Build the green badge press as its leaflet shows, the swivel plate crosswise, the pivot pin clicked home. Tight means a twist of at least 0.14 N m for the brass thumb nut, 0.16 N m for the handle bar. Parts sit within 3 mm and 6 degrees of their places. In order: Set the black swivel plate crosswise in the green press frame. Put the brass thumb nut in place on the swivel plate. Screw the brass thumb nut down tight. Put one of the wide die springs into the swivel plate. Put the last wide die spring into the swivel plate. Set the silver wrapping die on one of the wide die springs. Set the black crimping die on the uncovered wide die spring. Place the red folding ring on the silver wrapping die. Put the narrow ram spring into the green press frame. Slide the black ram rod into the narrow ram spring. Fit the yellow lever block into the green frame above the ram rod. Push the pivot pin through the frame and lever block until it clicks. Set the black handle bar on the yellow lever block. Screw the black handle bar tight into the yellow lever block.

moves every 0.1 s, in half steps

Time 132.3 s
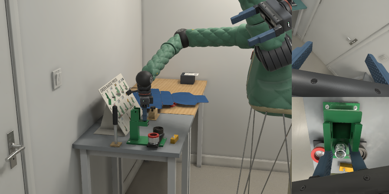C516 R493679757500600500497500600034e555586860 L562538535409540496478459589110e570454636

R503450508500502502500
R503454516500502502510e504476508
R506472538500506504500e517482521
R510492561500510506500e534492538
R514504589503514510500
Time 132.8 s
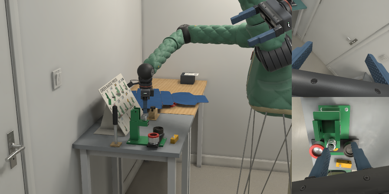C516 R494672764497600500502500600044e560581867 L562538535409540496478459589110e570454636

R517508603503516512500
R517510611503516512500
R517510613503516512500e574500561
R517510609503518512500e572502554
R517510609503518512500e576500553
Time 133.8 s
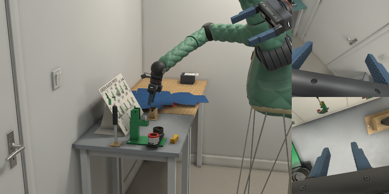C516 R502678820477597509532499595044e602582896 L562538535409540496478459589110e570454636

R515508609505518512500e568502528
R517510607503518512500e566504524
R517512603503516512500
R511518581503512510500
R504526560502510506500
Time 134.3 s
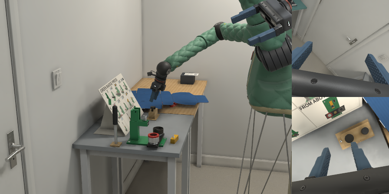C516 R506682847469594515545500589044e620582902 L562538536409540496478459589110e570454636

R498536536
R497536516502502502500
R498524502
hold
hold
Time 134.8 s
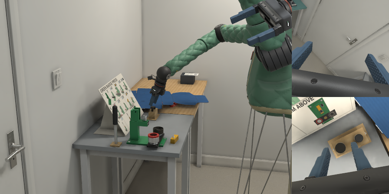C516 R505689852469593517548500588044e621585902 L562538536409540496478460589110e569454636

hold
hold
hold
R500496496
hold
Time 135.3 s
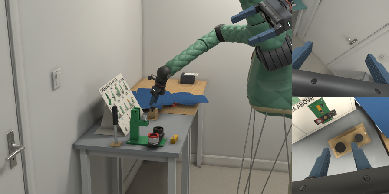C516 R505689852468593517548500588044e621585902 L562538536409540496478459589110e569454636

hold
hold
hold
R502510498
R500524498e480508493
R498532500e475510492
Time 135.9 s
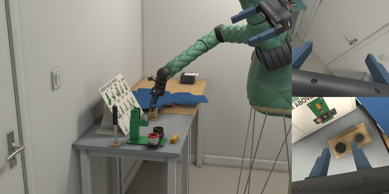C516 R505692852469593517548500588044e620586902 L562538536409540496478459589110e569454636

R496526500
R500516500
R502502500500502500500
R502496498
R502496498500500500460
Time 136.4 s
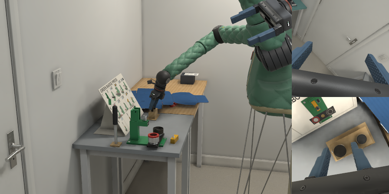C516 R504696852469593517548500588044e618587901 L562538536409540496478459589110e570454636

R502496498500500500460
R502496500500500500460
R500498498500500500460
R500498498500500500477
hold
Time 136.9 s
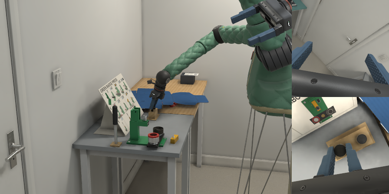C516 R504696852469594517548500588023e618587901 L562538536409540496478459589110e569454636

hold
hold
R502476498
R502454498
R502438498
R501434490500498502500e502478502
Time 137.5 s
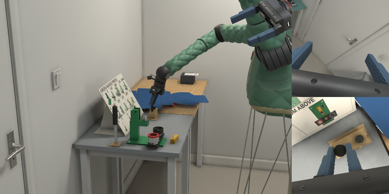C516 R504687852469594517548500588023e620585902 L562538536409540496478460589110e569454636

R500446472500496500500e490482499
R495462446500492500500e474490494
R493470418500488500500e453498485
R487464397500484500500e443498482
R489460388500482500500e436496478
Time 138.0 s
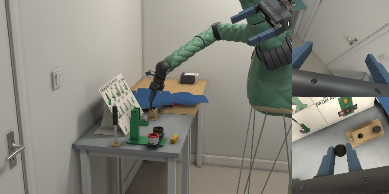C516 R502678834467594513539500592023e614582900 L562538536409540496478459589110e569454636

R489460386500482500500e430492474
R491458382500482500500e426494471
R491460386500482500500e424492467
R489460386500482500500e421494463
R491462388500482500500e421494459
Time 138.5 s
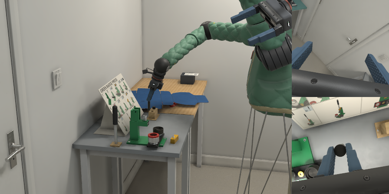C516 R499668805466594508524500597023e597580893 L562538535409540496478459589110e569453636

R491462386500482500500e419492455 Le491508511
R489460386500482502500e419486453
R491460386500482500500e416490445
R489458388498482500500e420488443
R491460388498482500500e422490441
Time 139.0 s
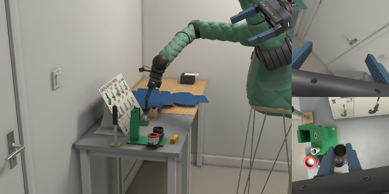C516 R495659775465593502508500600023e577576881 L562538535409540496478459589110e570454636

R491464392500484500500e424494439
R494472408500486500500e434494444
R496484432500488500500
R499504460
R501518482498496502500
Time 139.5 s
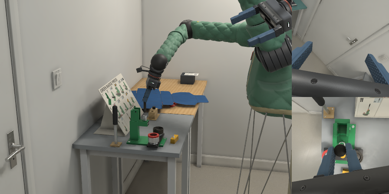C516 R493655757465594499498500600023e563575870 L562538535409540496478459589110e570454637

R502518496
hold
R504498502500500500500
hold
hold
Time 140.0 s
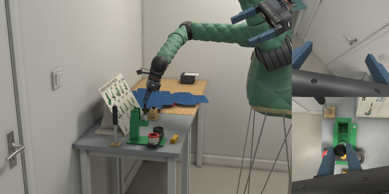C516 R493658756464593499497500600023e562577869 L562538535409540496478459589110e570454636

R502496500
R502496502
hold
R504498506
R504498504
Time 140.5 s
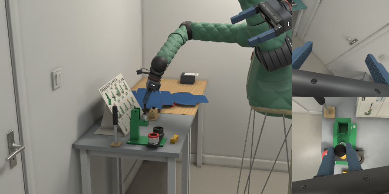C516 R493658757464593499497500600023e562577869 L562538535409540496478459589110e570454636

hold
R502496500
hold
R500500500500500498500
R500506500
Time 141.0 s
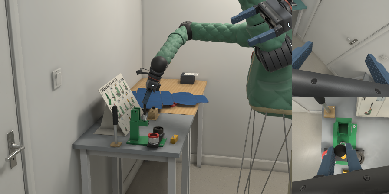C516 R493658756465594499497500600023e562577869 L562538535409540496478459589110e570454636

R502514502
R502522502
R502530502e491516489
R502534502
R504534502
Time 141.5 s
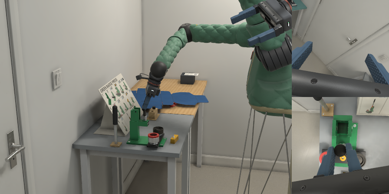C516 R493666757465594499497500600023e561580868 L562538535409540496478459589110e570454636

R504536500
R502534500
R502532502
R504528502
R504518502
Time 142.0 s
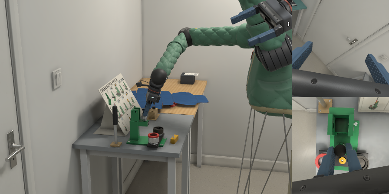C516 R493675757465594499497500600023e561586867 L562538535409540496478459589110e570454636

hold
hold
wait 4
R502498502
Re494498492
hold
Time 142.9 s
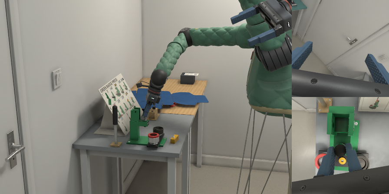C516 R493675756465594499497500600023e561586867 L562538535409540496478459589110e570454636

hold
R502498502500500500514
hold
hold
hold
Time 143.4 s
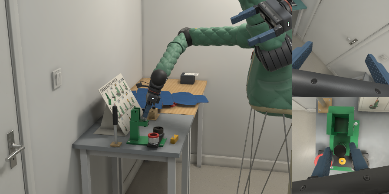C516 R493675757465594499497500600037e561586867 L562538535409540496478459589110e570454636

R504494502
R506480502
R510464501
R514456501500502500500
R520462501500506498495
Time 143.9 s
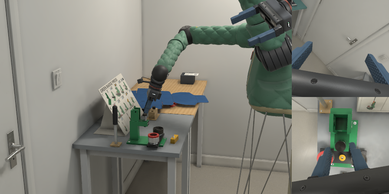C516 R495669757465594499498500600037e562583868 L562538535409540496478459589110e570454636

R532486498500516496500e496500496
R546512497498526494500e493514490
R564536496495538490500e495534490
R578550495495546488500e497550490
R588556492495550486500e499560490
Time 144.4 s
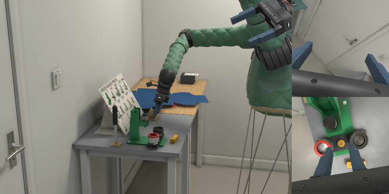C516 R509676755473596506529502596032e562588868 L562538535409540496478459589110e570454636

R590554492495550486500e501560490
R586554493495550486500e503562488
R586556491495550486500e507566492
R570558494497540488500e509562491
R552560497497532492500e512556493
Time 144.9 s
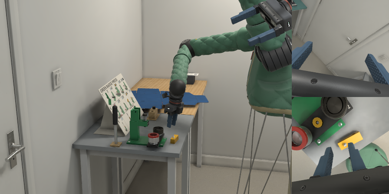C516 R529691753488599510564500577032e563604866 L562538535409540496478459589110e570454636

R530554500498518496500e510544493
R514544503498508498500e508530497
R504526504
R502508502500500500500
hold
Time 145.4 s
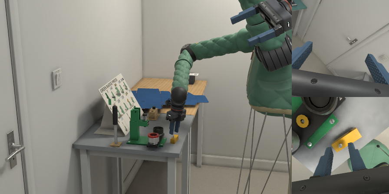C516 R532699753490599510569500572032e565611865 L562538535409540496478459589110e570454636

hold
R500508500
R500522502
R500528502
R500526502
